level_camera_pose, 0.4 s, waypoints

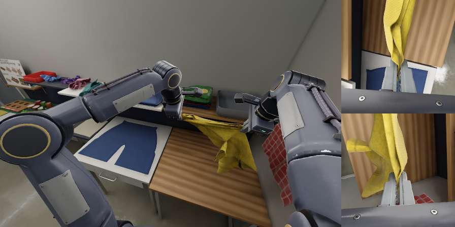R 283 324 349, -1 92 39, 34 -37 87, 3. L 40 323 426, 23 92 32, -23 37 -90, 3. Base. Head 17 36. Camera 1624, 0 58 81, 100 0 0
R571581337499592539534463587003 L510581357523592532477537410003 B500500500 E500500

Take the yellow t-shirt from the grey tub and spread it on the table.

R572581337497591541534463586006 L510581357523592532478537410004
